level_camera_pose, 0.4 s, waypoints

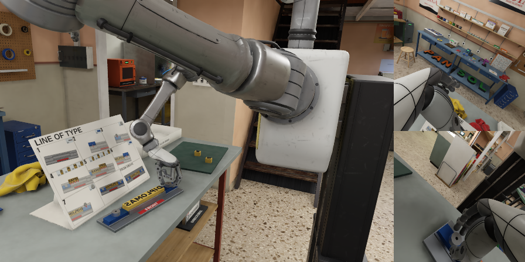R -89 496 1004, 0 100 -1, 97 0 -24, 29, tips 15 28 134, 26 74 135, 7 73 135, -10 44 71. L -270 -46 823, -18 57 80, 95 -11 29, 104, tips 9 10 133, 25 -112 135, 6 -113 135, -11 -113 131. Base. Camera 542, 1 27 96, 100 -4 0
R478624501500600499597500476029t500500500i500500500m500500500r500500500 L433489456482557580595489529104t500500500i500500500m500500500r500500500 B500500500

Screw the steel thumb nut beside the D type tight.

R478624501500600500597500476021t501504500i500496500m500495500r500500499 L432489456
